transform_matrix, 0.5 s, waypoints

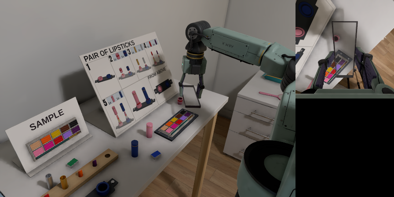R 609 -404 80, 0 0 -100, -79 -61 0, 59. Base. Camera 244 354 529, 52 -68 -51, -78 -62 2
matrix: 0.607 -0.794 0.001 0.609 -0.794 -0.607 -0.004 -0.404 0.004 0.001 -1.000 0.080; gripper: 0.059
base: 0.000 0.000 0.000

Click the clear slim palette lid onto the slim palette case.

matrix: 0.261 -0.965 -0.005 0.592 -0.965 -0.261 0.003 -0.321 -0.005 0.004 -1.000 0.072; gripper: 0.056
